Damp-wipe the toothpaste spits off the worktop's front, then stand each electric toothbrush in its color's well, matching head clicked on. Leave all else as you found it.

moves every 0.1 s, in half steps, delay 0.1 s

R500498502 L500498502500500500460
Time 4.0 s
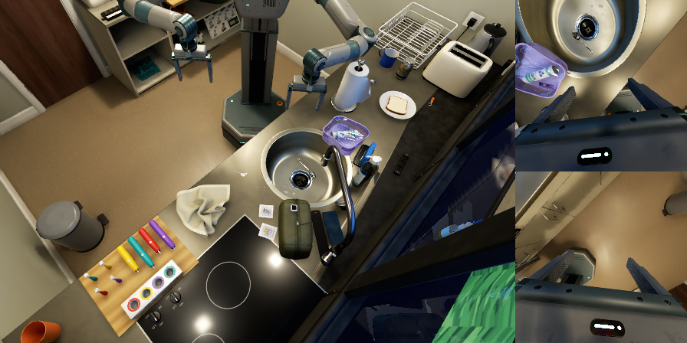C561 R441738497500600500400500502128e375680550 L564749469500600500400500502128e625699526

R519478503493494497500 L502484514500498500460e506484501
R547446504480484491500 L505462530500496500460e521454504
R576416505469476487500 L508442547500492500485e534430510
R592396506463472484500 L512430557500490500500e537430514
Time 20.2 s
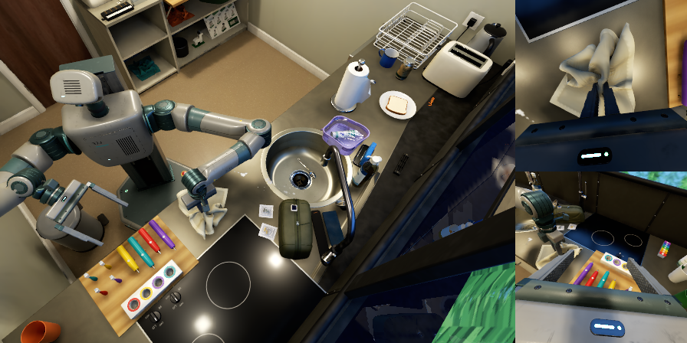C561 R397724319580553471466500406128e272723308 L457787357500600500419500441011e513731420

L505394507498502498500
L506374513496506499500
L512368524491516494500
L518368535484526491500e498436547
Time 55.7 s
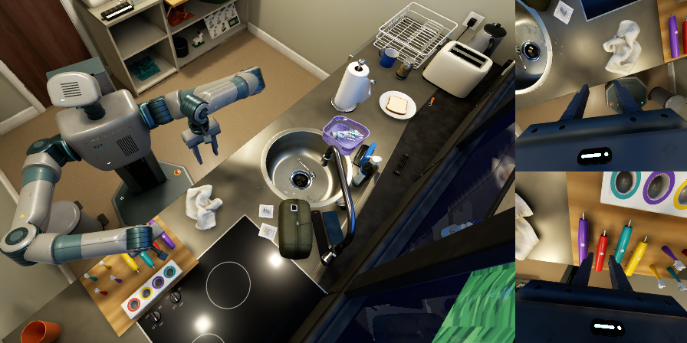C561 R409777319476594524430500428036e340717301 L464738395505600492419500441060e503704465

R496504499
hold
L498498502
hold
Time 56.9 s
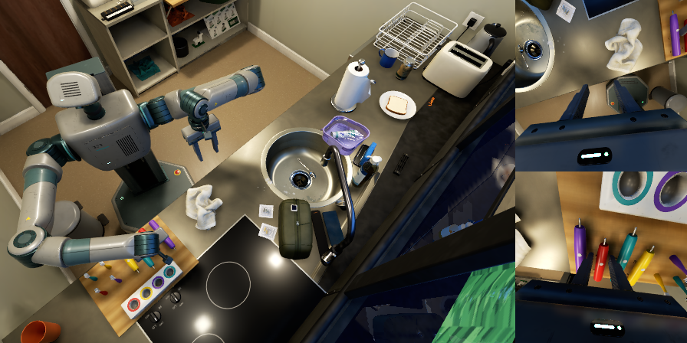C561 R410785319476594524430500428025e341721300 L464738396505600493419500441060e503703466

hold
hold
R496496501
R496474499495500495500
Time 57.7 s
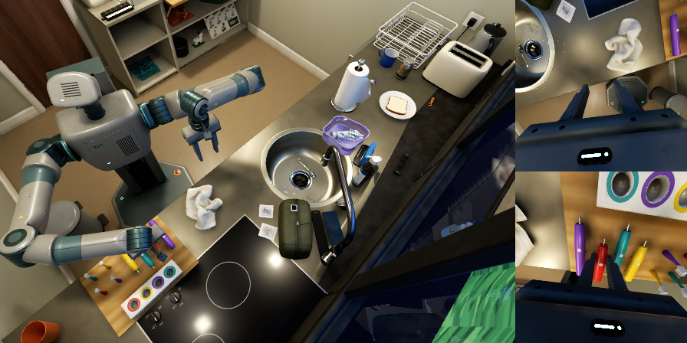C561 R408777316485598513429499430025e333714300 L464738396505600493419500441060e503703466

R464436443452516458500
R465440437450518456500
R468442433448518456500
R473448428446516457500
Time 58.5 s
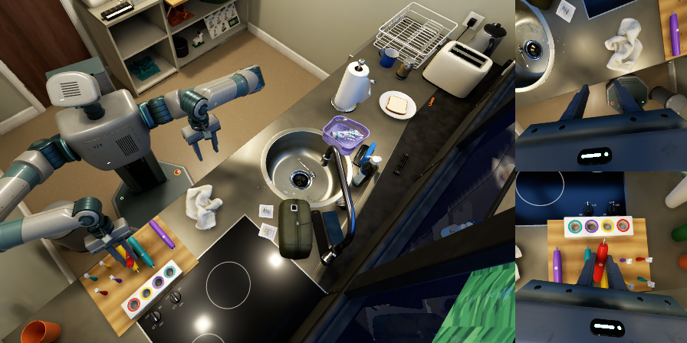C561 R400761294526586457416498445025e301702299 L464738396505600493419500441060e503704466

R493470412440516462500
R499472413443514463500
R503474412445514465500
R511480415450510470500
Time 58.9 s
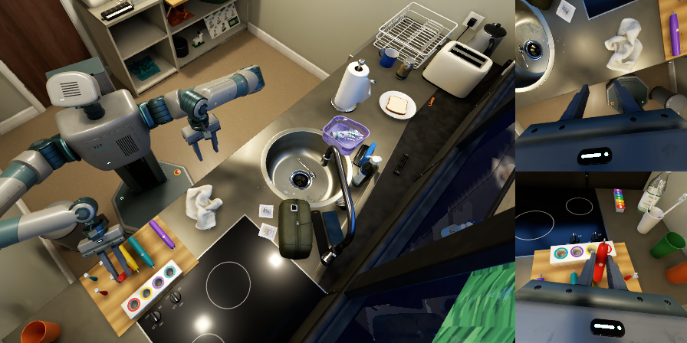C561 R400757280536562431412499453025e296705298 L464738396506600493419500441060e503704466

R520486415455508475500
R530494416462504478500
R532498419466502482500
R526500441478500488500
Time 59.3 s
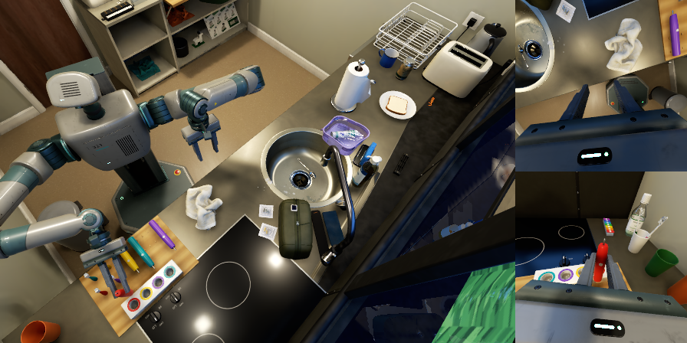C561 R404756266540541418410500456025e297712296 L464738396506600493419500441060e503704466

hold
hold
hold
hold
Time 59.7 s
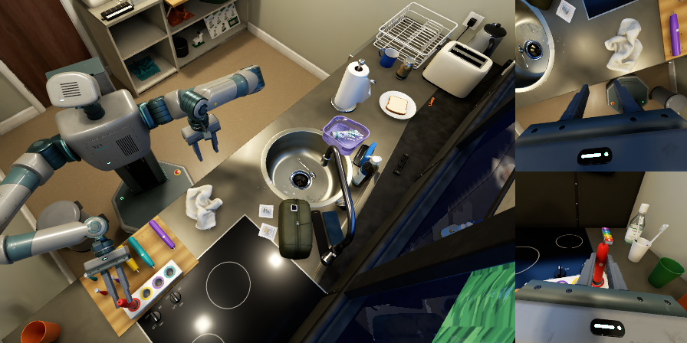C561 R406756262541535416410500456025e298715295 L464738396506600493419500441060e503703466

R498500500498500500500
hold
hold
hold
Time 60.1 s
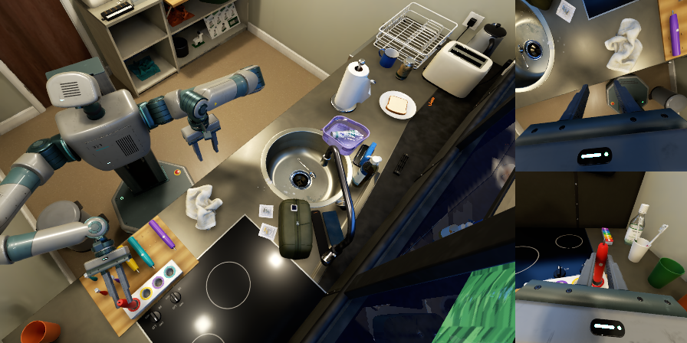C561 R406757262541534416410500456025e298715295 L464738396506600493419500441060e503704466

R498504502500500498500
R498514500
R498528500
R498538500e509520494
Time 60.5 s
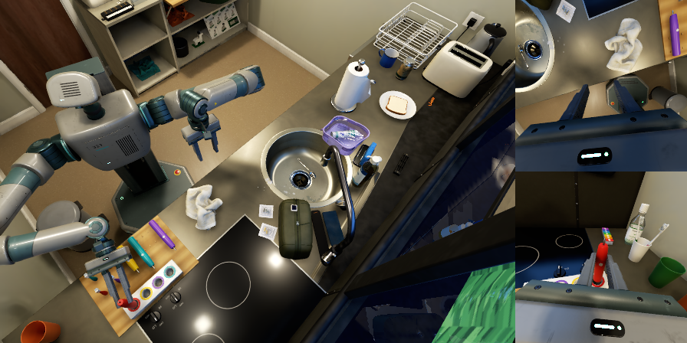C561 R406759262541534416410500456025e299716294 L464738396506600493419500441060e503704466

R498540502
R498538502
R498526500
R496512501500500500512
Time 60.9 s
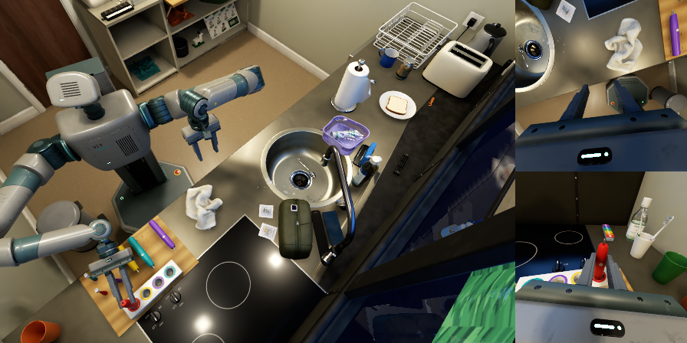C561 R406765262541534416410500456025e300719293 L464738396506600493419500441060e503704466

hold
hold
hold
R497496505502500502500
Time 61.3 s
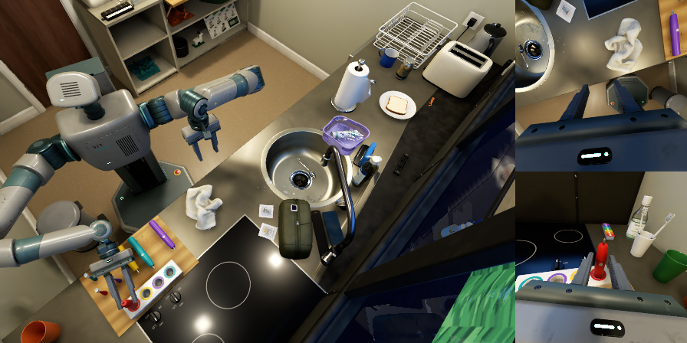C561 R406765262541534416410500456037e300720293 L464738396506600493419500441060e503704466

R485490529511500506500
R473480556522500510500
R464480571532498519500
R465490575541496523500
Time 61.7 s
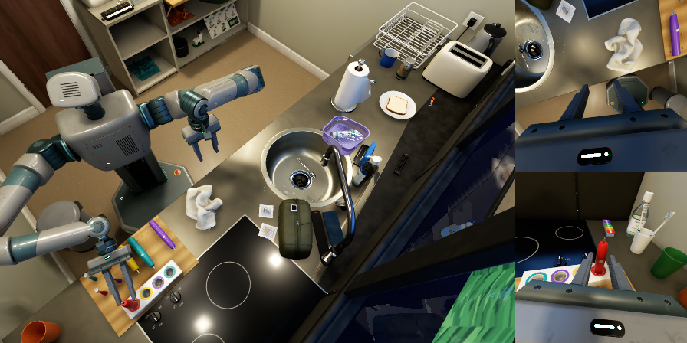C561 R403763268540543419410500456037e298715295 L464738396506600493419500441060e503704466

R471506566546492530500
R480520556551490536500
R484528549556488539500
R487530551558486541500
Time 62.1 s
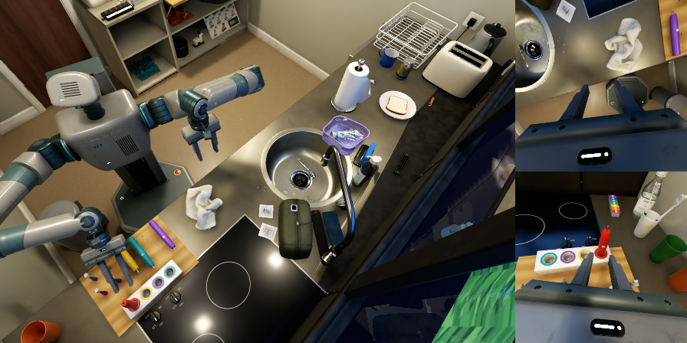C561 R399766277533569435413496451037e296708297 L464738396506600493419500441060e503704466

R487530551558486541500
R485528553558486541500
R485528551558486541500e545496500
R483526552558486541500
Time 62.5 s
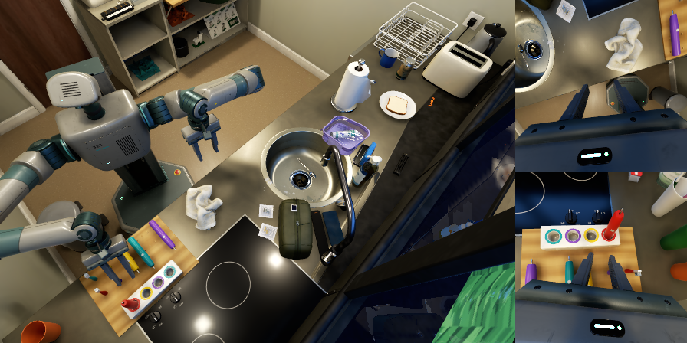C561 R397771284519591462418493444037e300706298 L464738396506600493419500441060e503704466

R483524552556484541500
R481522554556486541500
R481520554556484541500
R481520552558486541500
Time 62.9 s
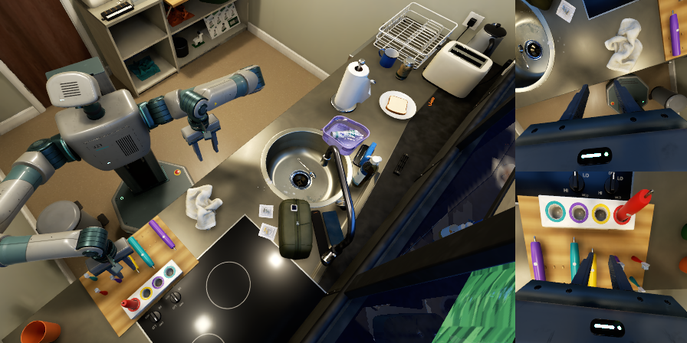C561 R395774292499600492424494435037e310708297 L464738396506600493419500441060e503703466

R480518550558486541500
R482514548554486539500
R486508537539490528500
hold
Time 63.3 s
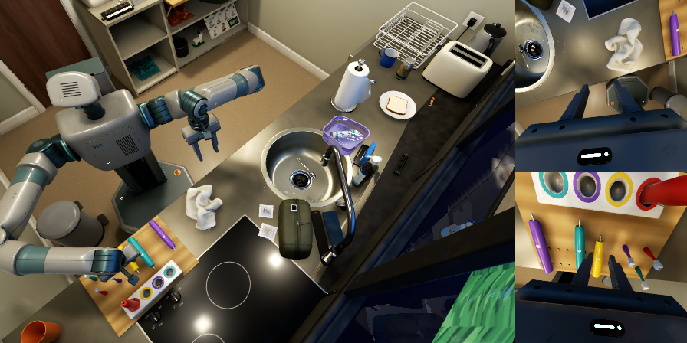C561 R392777299478596520430499429037e322715297 L464738396506600493419500441060e503703466

R494500509
hold
hold
hold
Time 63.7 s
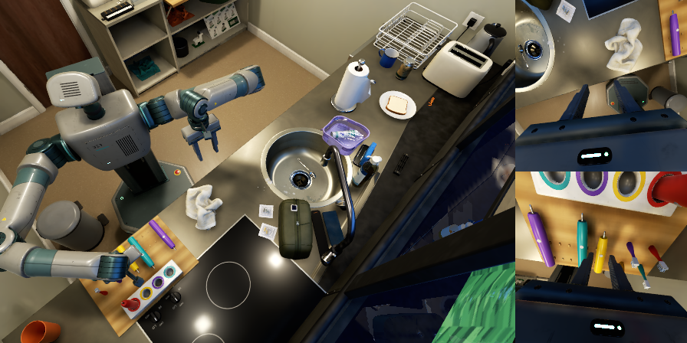C561 R392777301476594524430500428037e324716297 L464738396506600493419500441060e503703466

hold
hold
R498500500
hold
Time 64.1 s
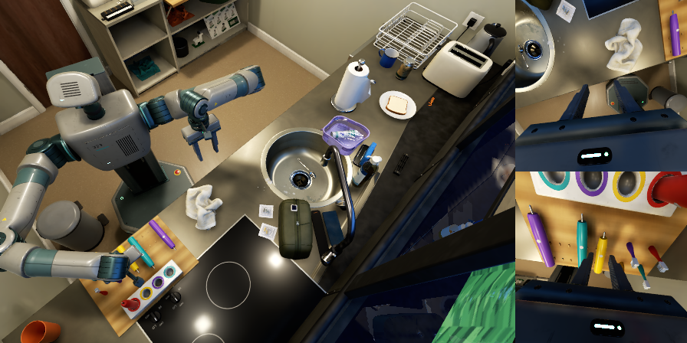C561 R392777300476594524430500428037e324716297 L464738396506600493419500441060e503703466

hold
R498520500e506508499
R498540502e508516497
R498548502
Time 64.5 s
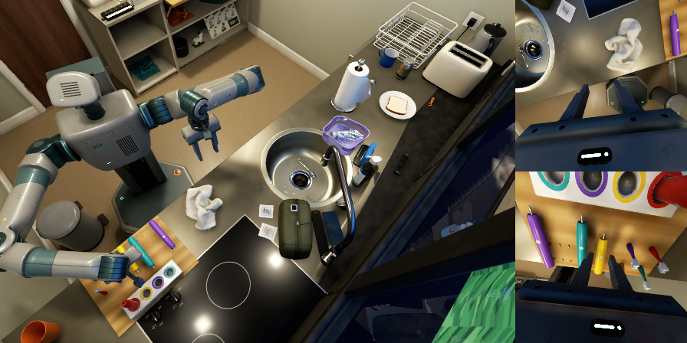C561 R392780300476594524430500428037e324716296 L464738396506600493419500441060e503704466

R498542502500500500500
R496526501
R496512501500500500463
hold
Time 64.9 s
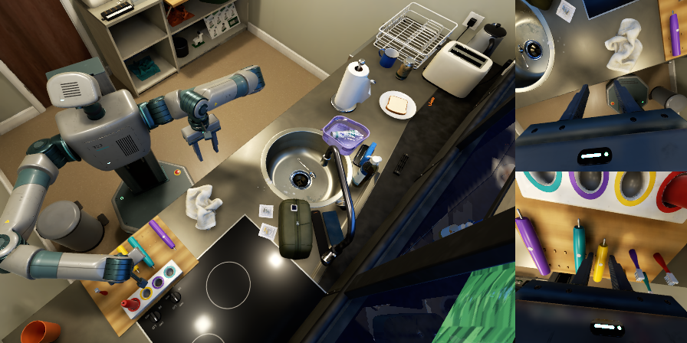C561 R392785301476594524430500428025e324719296 L464738396506600493419500441060e503704466

hold
R498500500
R498496500
R498474500495500495500
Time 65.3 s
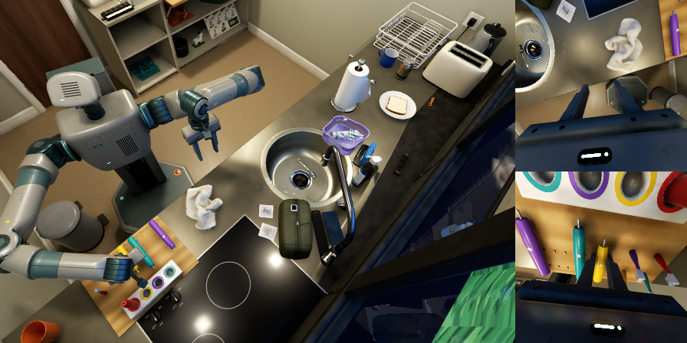C561 R392785301475594524430500428025e324719296 L464738396506600493419500441060e503704466

R498448498488500488500
R501432494475502476500
R503428491465502465500
R504432487458504457500
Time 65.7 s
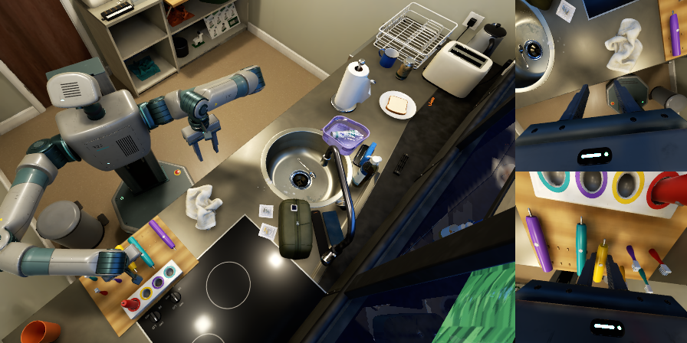C561 R393777300485598514430499429025e317713296 L464738396505600493419500441060e503704466

R505434485455504453500e402450509
R507438481453504451500
R510442478453502451500
R516448475450502450500
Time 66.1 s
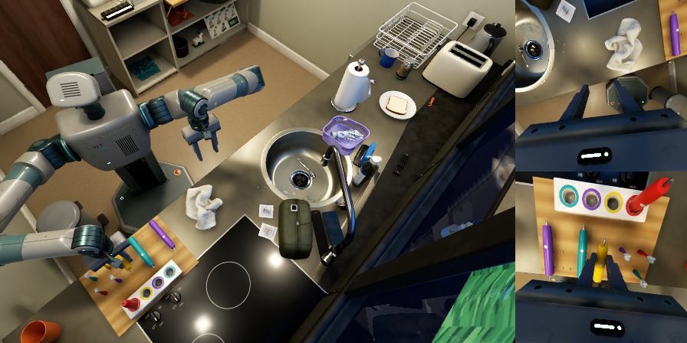C561 R394768297510599488428499430025e302706298 L464738396505600493419500441060e503704466

R521452472450502450500
R525458467450504450500
R528462465449504450500
R531466460449504450500e459516497
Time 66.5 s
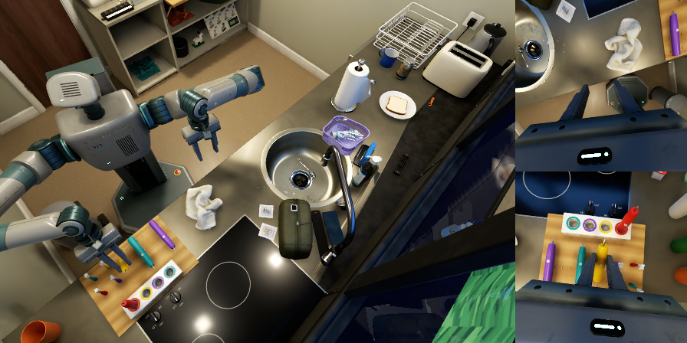C561 R398762291534586462427499432025e291705299 L464738396505600493419500441060e503704466

R535470459449502452500
R537472457451502454500
R541476454454502455500
R544482450458500461500
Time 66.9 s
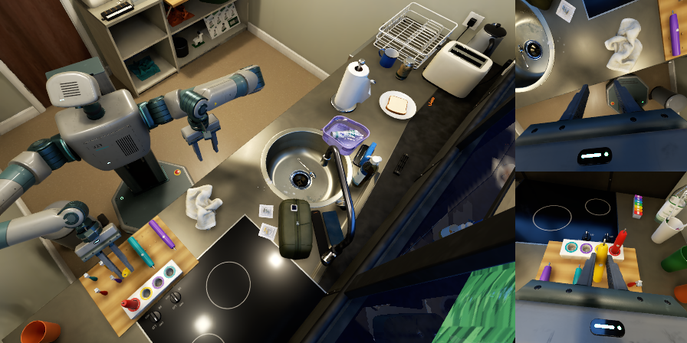C561 R403758284552562441425500434025e288710297 L464738396506600493419500441060e503703466

R551486444463500464500
R556494439468500471500
R556498439473500474500
R541500454481500483500
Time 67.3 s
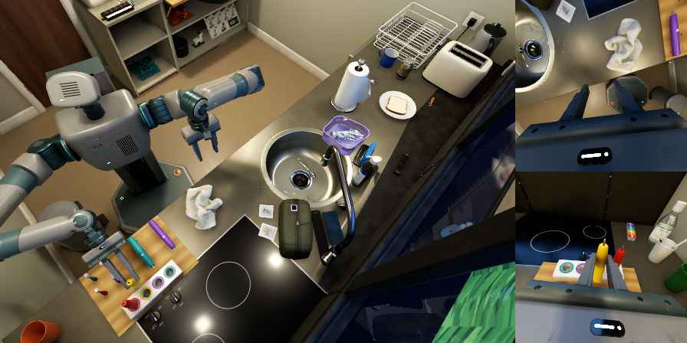C561 R412757275561541432425501434025e291719294 L464738396506600493419500441060e503703466

R522500474
hold
hold
hold
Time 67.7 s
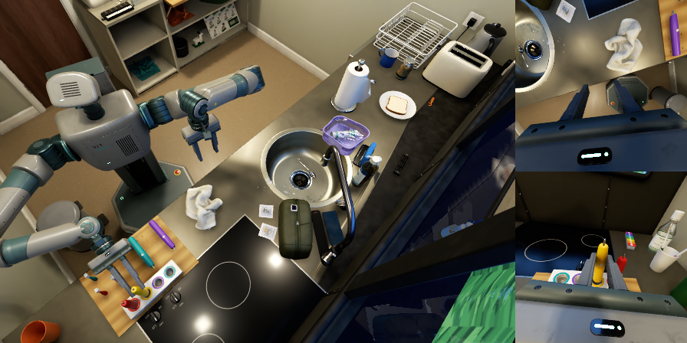C561 R415757271562535430425500434025e292723293 L464738396506600493419500441060e503703466

hold
R500504500
R500512500
R500526500e508514497
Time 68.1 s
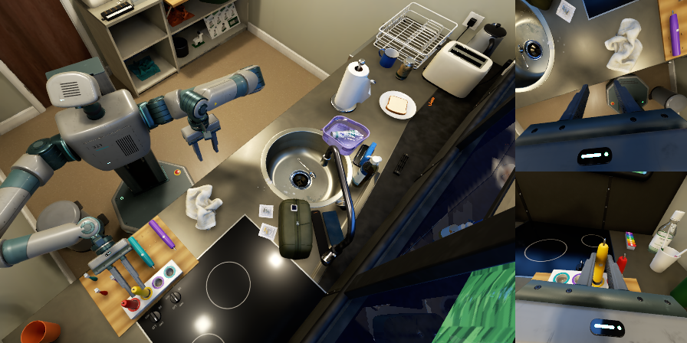C561 R415758271562535430425500434025e293723293 L464738396506600493419500441060e503703466

R498536500498500498500e505520495
R498538500e507524495
R496536503
R498524502500500500500
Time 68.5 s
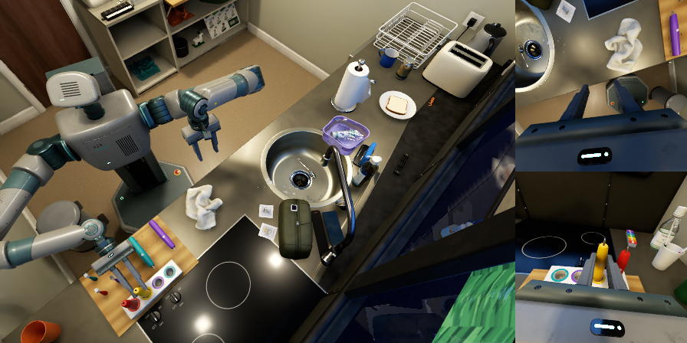C561 R415763271563534430425500434025e293726292 L464738396506600493419500441060e503703466

R498512502500500500512
hold
hold
hold
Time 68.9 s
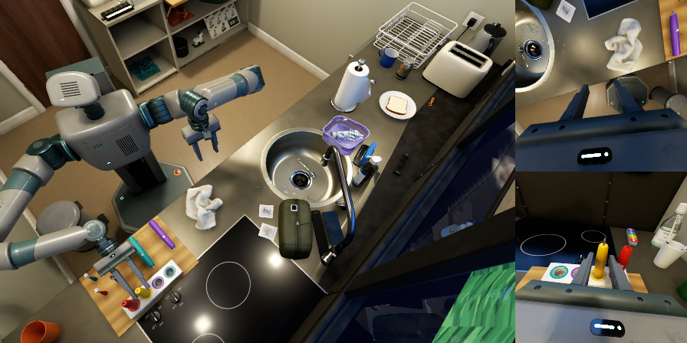C561 R415765271563534430425500434037e294728292 L464738396506600493419500441060e503703466

R495498505502500502500
R478490522510500508500
R459482546517500517500
R452480563527500526500
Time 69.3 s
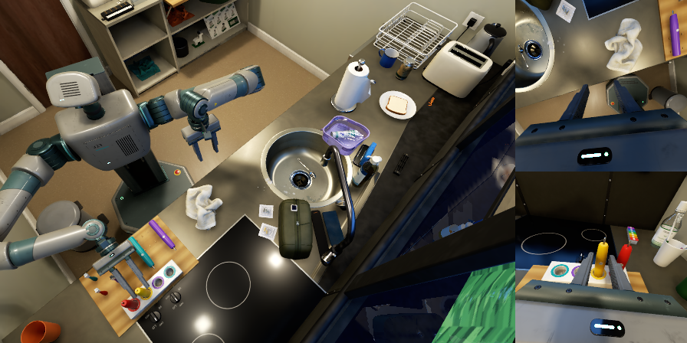C561 R413764273561539431425500434037e292725292 L464738396506600493419500441060e503703466

R458488574534500531500
R479506575541498537500
R499520577544498543500
R514528579549496546500
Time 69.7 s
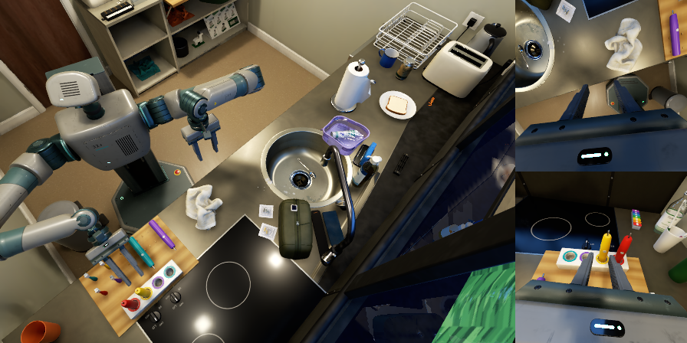C561 R409764285553562441426500433037e294713295 L463738396506600493419500441060e503703466

R518532580550496550500
R517532582551498550500
R517530584551498550500e601468519
R517528586551498548500
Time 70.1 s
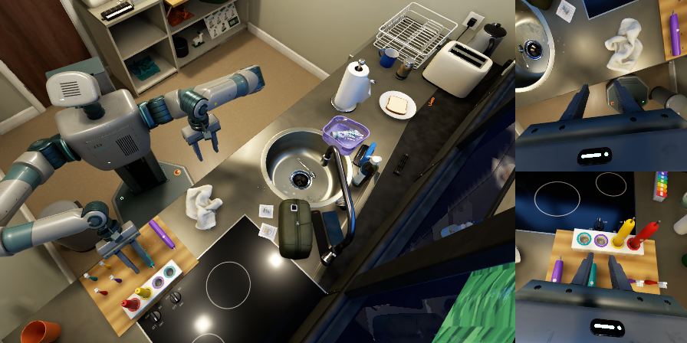C561 R412769297533586462427498432037e308706298 L464738396506600493419500441060e503703466

R517526586551496548500
R517524586551496548500
R515524585551496548500
R515522585551496548500
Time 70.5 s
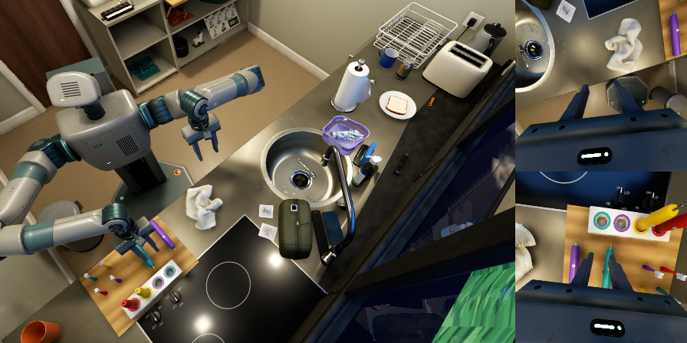C561 R415774309509599488428498430037e325706301 L464738396506600493419500441060e503704466

R515520585551496548500
R515518585551496548500
R514514581548498544500
R510508559536498532500
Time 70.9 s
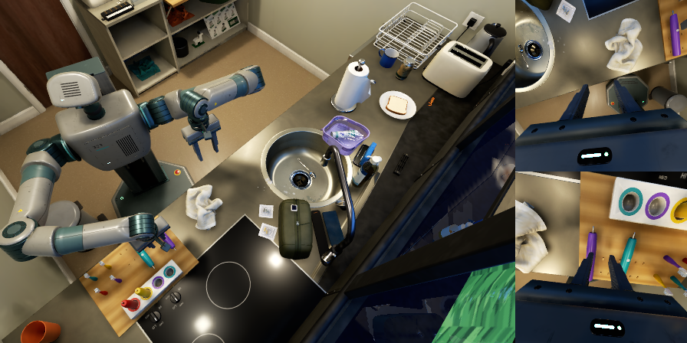C561 R418777322483597515430499429037e344713304 L464738396506600493419500441060e503703466

R504504536
hold
hold
hold
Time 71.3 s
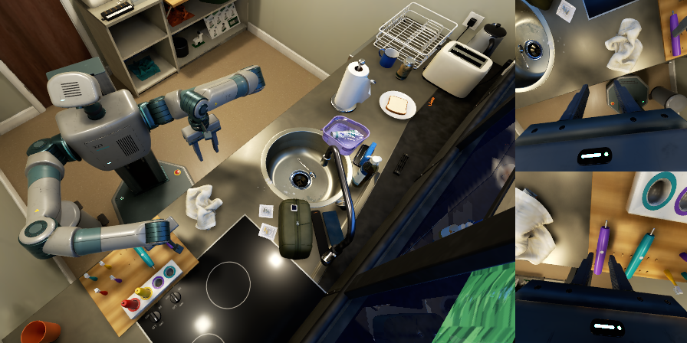C561 R419778327476594524430500428037e350716306 L464738396506600493419500441060e503703466

R498498500
R498502500
R498518500e508506501
R498536502
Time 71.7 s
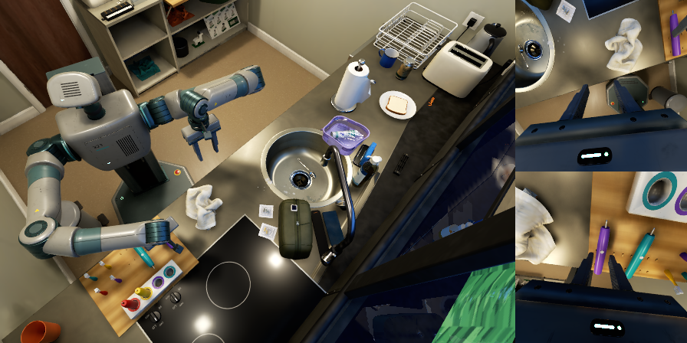C561 R419778327476594524430500428037e350716306 L464738396506600493419500441060e503703466

R498544502
R498540502
R498526500500500500500
R498512500500500500463
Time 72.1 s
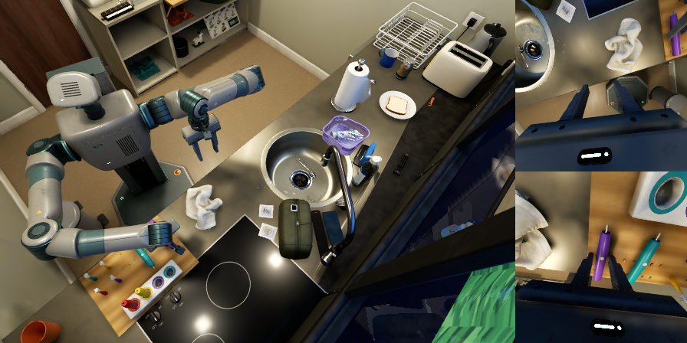C561 R419785327476594524430500428037e350719305 L464738396505600493419500441060e503703466

hold
hold
hold
R496496501
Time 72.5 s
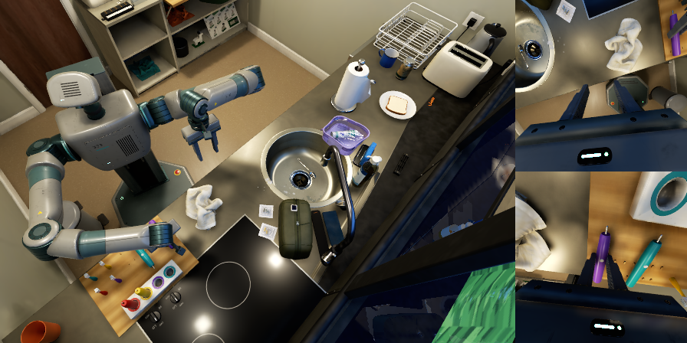C561 R419785327476594524430500428025e350719305 L464738396506600493419500441060e503703466

R496474499495500495500
R495448495488500488500
R489430484475500476500
R483428471465500465500
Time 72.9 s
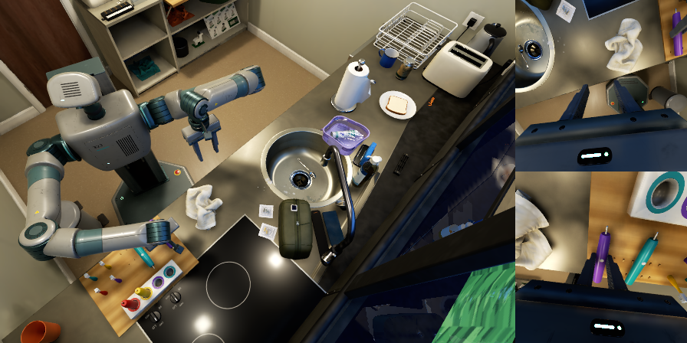C561 R419780326480596519430500428025e347715305 L464738396505600493419500441060e503703466

R477432459460500456500e394426484
R473436452457500453500
R474438448455500451500
R476442445452500450500
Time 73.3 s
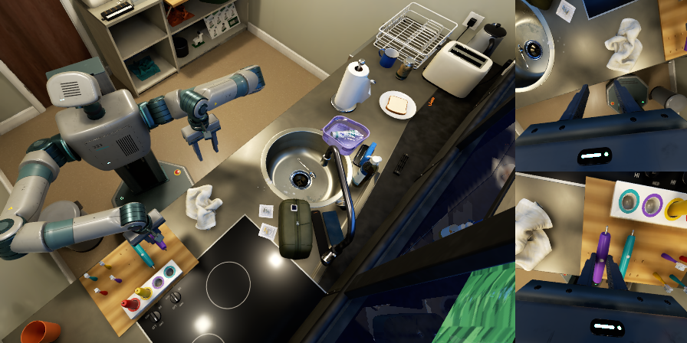C561 R415770319504600496430500428025e330704303 L464738396505600493419500441060e503703466

R481446440452500450500
R485450438452500450500
R490454433452500450500
R494460430450500448500e409504492
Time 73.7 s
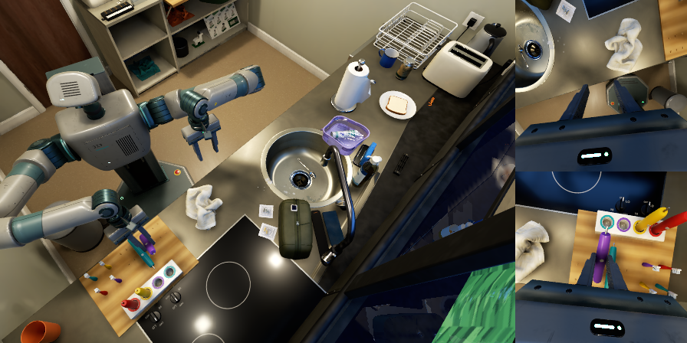C561 R413763309530591470430500429025e312699301 L464738396505600493419500441060e503703466

R498464429450498448500
R500466429450498450500
R506468430453498451500
R512472429457500453500
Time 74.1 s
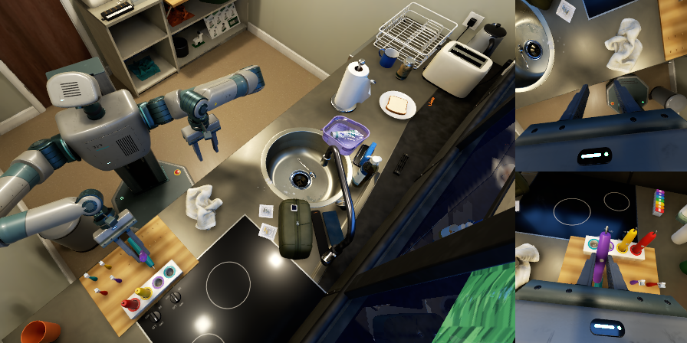C561 R413758297552568449430500428025e300703299 L464738396505600493419500441060e503704466

R525480433462500458500
R537486433465500464500
R551492434470500469500
R556498439473500474500e527562479
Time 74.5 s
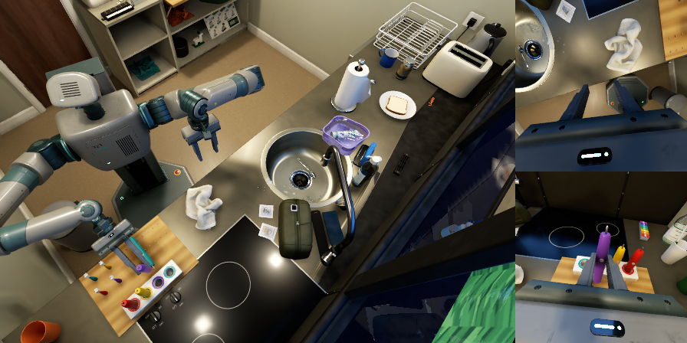C561 R418755286564545438430500428025e298713295 L464738396506600493419500441060e503704466

R543500456482500481500e524544486
hold
R508496490495500495500
hold
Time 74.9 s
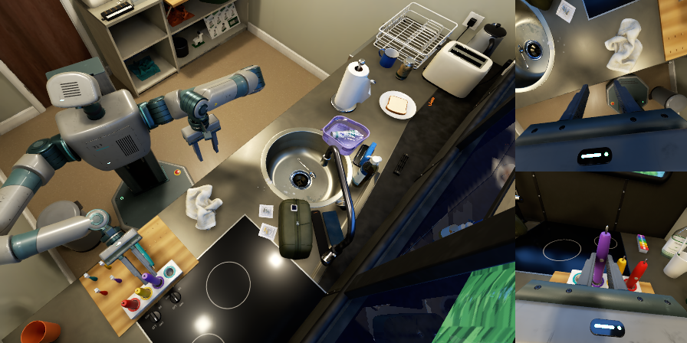C561 R424756281567535435430500428025e301718293 L464738396506600493419500441060e503703466

hold
hold
R498506500
R498516500
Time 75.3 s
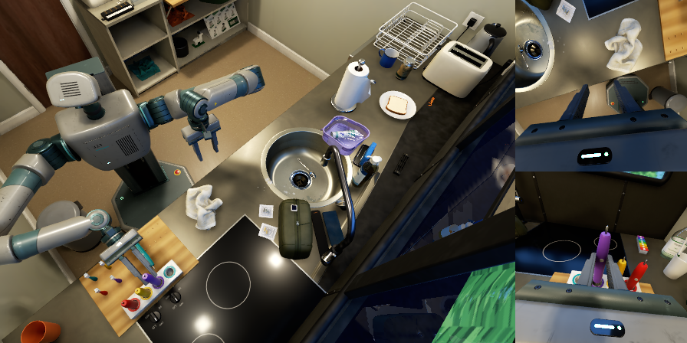C561 R424756280567535435430500428025e301719293 L464738396506600493419500441060e503703466

R496528503
R496538503
R496540503
R498534500500500498500
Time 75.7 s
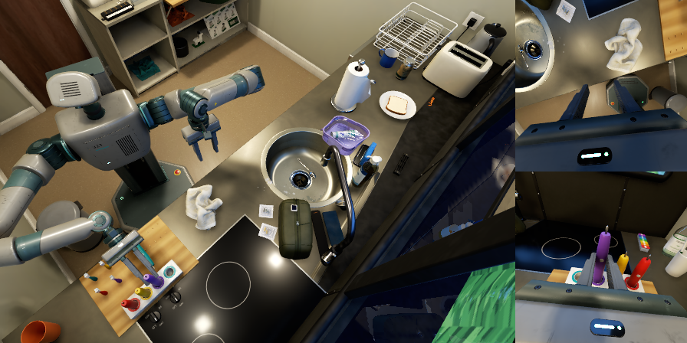C561 R424761281567535435430500428025e302722292 L464738396506600493419500441060e503703466

R498524500
R498512500500500498512
hold
hold
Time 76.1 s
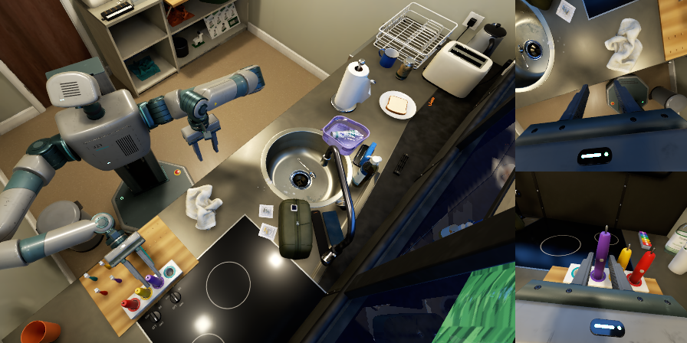C561 R424764281568534435430500428037e302725292 L464738396506600493419500441060e503703466

hold
R495496505500500502500
R476490523508500509500
R457482542517500517500
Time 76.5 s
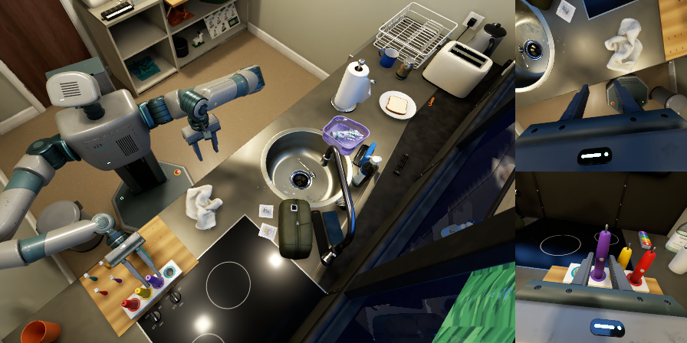C561 R424764281567535435430500428037e302724292 L464738396506600493419500441060e503703466

R445480554525500528500e475422521
R443488557532500533500e478414526
R452504549538500540500
R463520541543500545500
